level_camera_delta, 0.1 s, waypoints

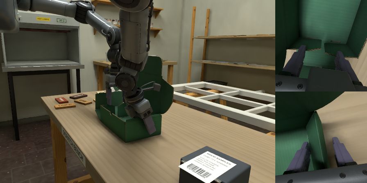R 42 297 725, 36 91 22, 50 2 -87, 51. L -88 252 919, 1 100 0, -88 0 -48, 68. Camera 339, 0 22 98, 100 -2 0

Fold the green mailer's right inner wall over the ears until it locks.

R500501496499500500465 L495509498500501500501
